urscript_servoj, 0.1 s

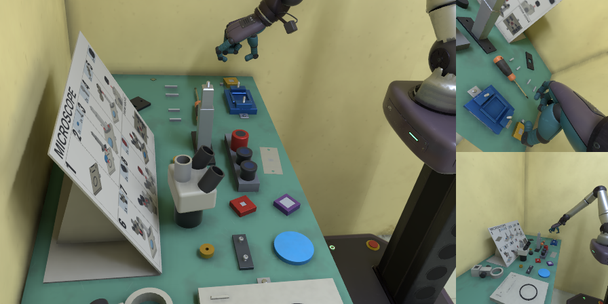R joints 75 39 37 106 11 11 -73, 472 -320 111, 3 -23 -97, 99 14 0, 32, tips 16 15 108, 16 79 109, 6 43 74, -10 40 66, -21 39 60. Torso joints 648. Base. Camera 727 803 637, -19 -79 -59, -98 16 10
servoj([1.3053, 0.6732, 0.6535, 1.8437, 0.1874, 0.1902, -1.2663])
rq_move(171)
set_thumb([0.016, 0.015, 0.108])
set_index([0.016, 0.079, 0.109])
set_middle([0.006, 0.043, 0.074])
set_ring([-0.010, 0.040, 0.066])
set_little([-0.021, 0.039, 0.060])
set_torso([0.648])
set_base([0.000, 0.000, 0.0000])

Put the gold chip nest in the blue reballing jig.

servoj([1.3832, 0.8629, 0.6633, 1.7335, 0.1070, 0.1656, -1.3850])
rq_move(170)
set_thumb([0.016, 0.014, 0.108])
set_middle([0.006, 0.043, 0.075])
